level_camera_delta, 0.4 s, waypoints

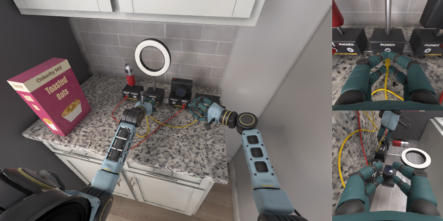R 124 420 476, -73 19 65, -20 -98 6, 20, tips 19 -18 131, 19 18 131, -19 19 131, -19 -18 131. L -89 499 588, 21 41 89, 97 0 -23, 0, tips 18 7 130, 19 -4 131, -19 -9 131, -19 9 131. Base. Camera 554, 0 68 73, 100 0 0

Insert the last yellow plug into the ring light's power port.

R500500500t500500500i500500500m500500500r500499500 L501501506499500501501t500493497i500511495m500512495r500488495 B500500500
